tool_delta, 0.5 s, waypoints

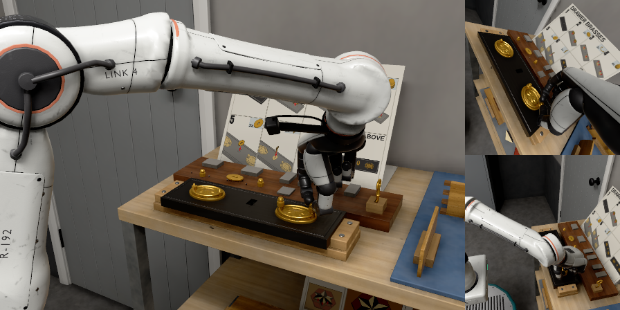R 138 409 753, 0 100 0, -3 0 100, 0, tips 19 52 155, 29 78 157, 9 63 101, -14 59 91, -30 57 82. Base. Camera 471, -1 37 93, 100 3 0

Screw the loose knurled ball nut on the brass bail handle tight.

R500500500500500500503t506496499i496505499m500500500r500500499l500500500 B500500500
